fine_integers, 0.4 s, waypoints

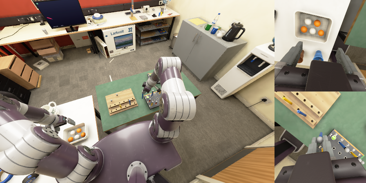R 421 -264 988, 21 24 -95, 75 -66 0, 17. L 361 383 991, 0 0 -100, 0 -100 0, 94. Base. Camera 8 -27 1699, 51 -21 -83, -38 -92 0
42061,-26354,98836,-27088,-12317,-4478,1713,36065,38337,99064,31400,-1,-34,9400,0,0,0

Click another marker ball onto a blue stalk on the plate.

39616,-39727,98804,-27148,-12335,-4376,13,36056,38342,99061,31407,-1,-43,9400,11,0,-1
